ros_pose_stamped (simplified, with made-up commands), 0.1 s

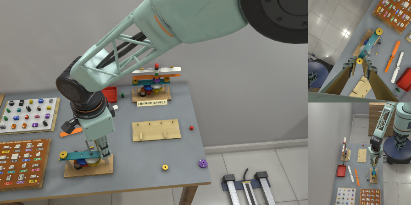R 498 -764 120, 0 0 -100, -10 -100 0, 24. Base. Camera 600 -331 879, -37 -51 -78, -81 58 1
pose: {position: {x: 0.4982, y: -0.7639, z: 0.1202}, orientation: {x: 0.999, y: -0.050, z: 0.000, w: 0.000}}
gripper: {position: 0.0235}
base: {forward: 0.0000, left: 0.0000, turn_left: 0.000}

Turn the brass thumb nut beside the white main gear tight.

pose: {position: {x: 0.4982, y: -0.7639, z: 0.1232}, orientation: {x: 0.974, y: -0.227, z: 0.000, w: 0.000}}
gripper: {position: 0.0002}
